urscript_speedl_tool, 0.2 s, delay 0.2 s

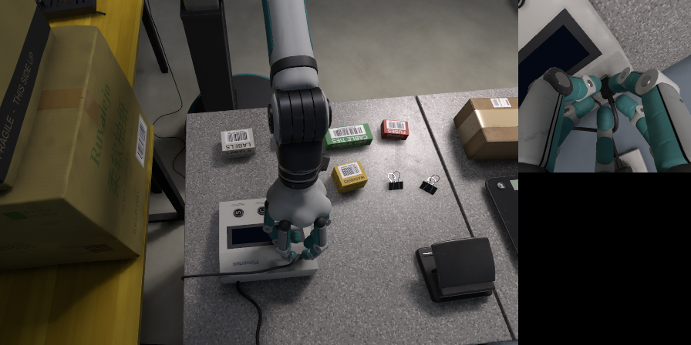R 60 581 162, 5 89 -45, 8 -45 -89, 24, tips 0 -19 146, 20 -6 147, 12 16 147, -12 17 147, -19 -6 147. Camera 683, -1 88 47, 100 1 0

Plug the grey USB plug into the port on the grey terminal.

speedl(in_tool([0.000, 0.008, 0.000, 0.00, 0.00, 0.00]), a=5)
rq_move(243)
set_thumb([0.000, 0.015, 0.000])
set_index([-0.016, 0.006, -0.004])
set_middle([-0.011, -0.014, -0.004])
set_ring([0.010, -0.014, -0.004])
set_little([0.016, 0.005, -0.004])
